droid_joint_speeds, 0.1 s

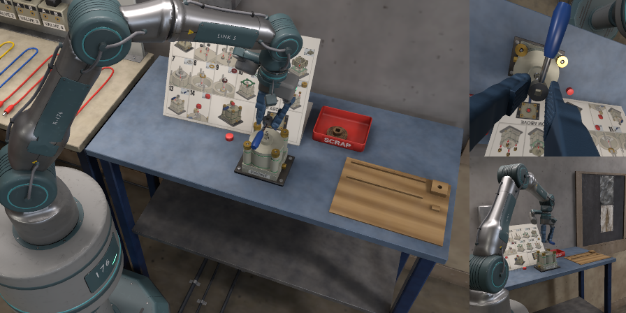R joints -38 29 82 5 75 -52, 467 369 180, -13 0 -99, -99 1 13, 25. Torso joints 110. Base. Camera 730 -508 1055, -24 62 -75, 94 35 -1

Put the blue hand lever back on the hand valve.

[-0.10, 0.19, -0.08, -0.20, 0.06, 0.18, 0.84, 0.000, 0.000, 0.000, 0.00]
